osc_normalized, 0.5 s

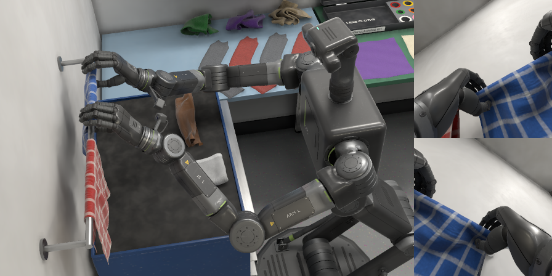R 698 -94 1362, 99 16 0, 0 0 100, 32, tips 15 24 124, 21 70 125, 4 70 125, -13 71 122, -28 73 109. L 697 79 1361, 99 -15 -1, -1 0 -100, 32, tips 15 -23 124, 21 -70 125, 4 -70 126, -13 -71 122, -27 -73 109. Base. Camera 464 1098 2286, -4 -70 -72, -99 13 -6

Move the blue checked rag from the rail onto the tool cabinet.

[0.000, 0.000, 0.000, 0.000, 0.000, 0.000, 0.63, 0.000, 0.039, 0.000, 0.000, -0.047, 0.000, 0.000, -0.054, 0.000, 0.000, -0.071, 0.000, -0.001, -0.060, 0.000, 0.000, 0.000, 0.000, 0.000, 0.000, 0.000, 0.68, 0.000, -0.053, -0.002, 0.000, 0.048, 0.000, -0.004, 0.072, 0.004, 0.000, 0.071, -0.003, -0.003, 0.061, 0.000, 0.000, 0.000, 0.000]
